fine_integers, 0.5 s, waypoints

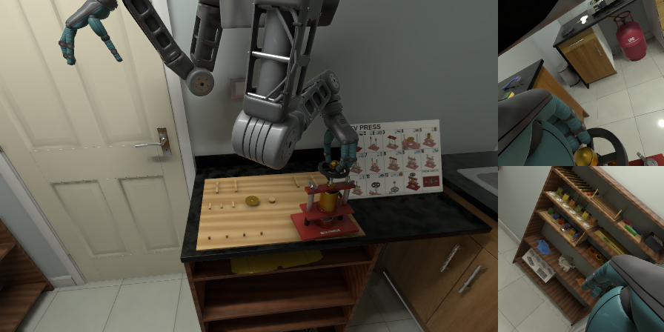R 412 -206 1402, 0 0 -100, 100 0 0, 96, tips 15 -12 123, 21 106 124, 4 106 125, -13 107 122. L -183 128 1122, 0 1 -100, 14 -99 -1, 32, tips 16 -23 124, 24 -70 125, 7 -71 125, -10 -41 65. Base. Camera 250 593 1465, -28 -81 -51, -94 34 -2
41166,-20564,140178,-22206,-22210,15,9600,1494,-1204,12306,2111,10565,12424,395,10633,12532,-1255,10668,12163,-18347,12760,112153,-31271,-2144,4,3225,1586,-2315,12395,2432,-7003,12536,652,-7077,12490,-1000,-4057,6531,0,0,0

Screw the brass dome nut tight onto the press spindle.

41166,-20566,140180,-22203,-22215,16,9600,1492,-1200,12307,2112,10562,12425,393,10631,12533,-1256,10666,12164,-16711,11719,116320,-31315,-2148,-176,4987,1476,-1412,12396,2331,-7901,12535,652,-7977,12490,-999,-4043,6492,-13,3,1
